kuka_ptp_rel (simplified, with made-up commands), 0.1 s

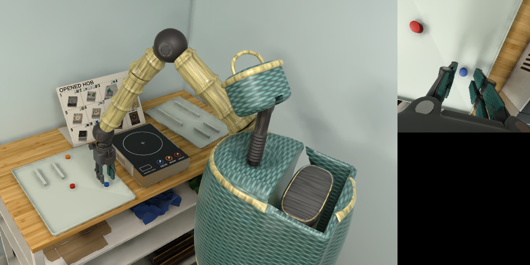R joints 134 -6 13 107 -11 -28 43, 700 -58 59, -1 0 -100, -34 -94 0, 37. Torso joints 683. Base. Camera -215 926 1233, 37 -74 -57, -86 -50 10

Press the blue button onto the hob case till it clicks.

PTP_REL {A1 -0.81, A2 -0.22, A3 -0.24, A4 -0.05, A5 -0.01, A6 0.79, A7 0.00}
